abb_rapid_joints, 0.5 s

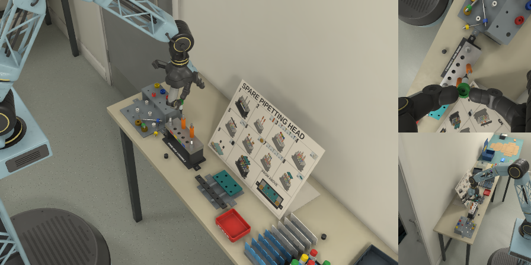R joints 16 24 -2 109 1 47 -49, 638 -191 233, 0 0 -100, 87 49 0, 14, tips 0 -21 158, 30 106 172, 0 16 160, -30 109 170. Torso joints 518. Base. Camera -87 -1351 1509, 39 57 -72, 82 -57 0
MoveAbsJ [16.5,24.4,-2.2,109.1,1.2,46.7,-48.7], vmax, fine, tool0;
g_MoveTo 13.8;
Set_thumb [0.0,-21.0,157.7];
Set_index [30.3,105.9,171.6];
Set_middle [0.0,16.2,159.7];
Set_ring [-30.3,108.6,169.9];
Set_torso [518.3];
Set_base [0.0,0.0,0.0];

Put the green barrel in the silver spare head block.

MoveAbsJ [19.4,29.5,-3.5,111.5,2.7,39.1,-47.9], vmax, fine, tool0;
g_MoveTo 0.5;
Set_thumb [0.0,-5.2,148.3];
Set_index [30.3,105.8,171.7];
Set_middle [0.0,-8.1,144.4];
Set_ring [-30.3,108.8,169.9];
